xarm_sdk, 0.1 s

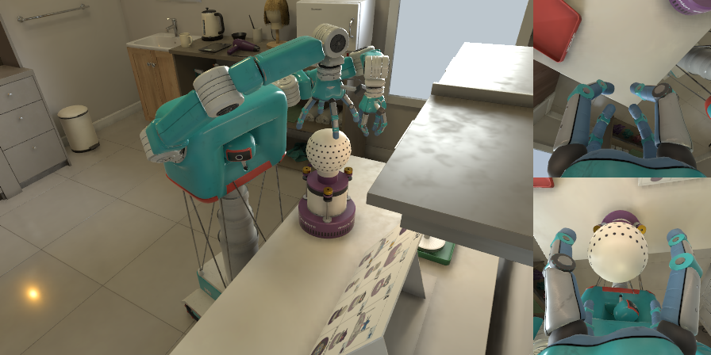R 424 25 345, 0 1 -100, -63 -78 0, 126, tips 0 -78 120, 77 0 121, 0 77 121, -77 0 121. L 399 308 203, 0 1 -100, 0 -100 -1, 34, tips 0 24 123, 23 0 123, 0 -23 123, -23 0 123. Base. Camera 961 -734 783, -60 58 -55, 72 69 -6
right.set_servo_cartesian([424.4, 25.4, 345.2, -179.7, 0.6, -38.7])
right.set_gripper_position(850)
right.move_thumb(0.0, -78.0, 120.2)
right.move_index(77.1, 0.0, 120.7)
right.move_middle(0.0, 77.1, 120.7)
right.move_ring(-77.1, 0.0, 120.7)
left.set_servo_cartesian([399.1, 308.2, 202.7, -179.7, -0.2, 0.1])
left.set_gripper_position(229)
left.move_thumb(0.0, 23.9, 123.2)
left.move_index(23.4, 0.0, 123.1)
left.move_middle(0.0, -23.4, 123.2)
left.move_ring(-23.4, 0.0, 123.1)
base.move(0.0, 0.0, 0.0)

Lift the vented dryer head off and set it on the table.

right.set_servo_cartesian([424.7, 27.1, 340.0, -179.8, 0.6, -38.5])
right.move_thumb(0.0, -77.2, 120.8)
right.move_index(77.4, 0.0, 120.9)
right.move_middle(0.0, 77.4, 120.9)
right.move_ring(-77.4, 0.0, 120.9)
left.set_servo_cartesian([399.1, 308.1, 202.8, -179.7, -0.2, 0.0])
left.move_thumb(0.0, 24.2, 123.1)
left.move_index(23.7, 0.0, 123.3)
left.move_middle(0.0, -23.7, 123.3)
left.move_ring(-23.7, 0.0, 123.3)
base.move(0.4, 0.0, 0.0)
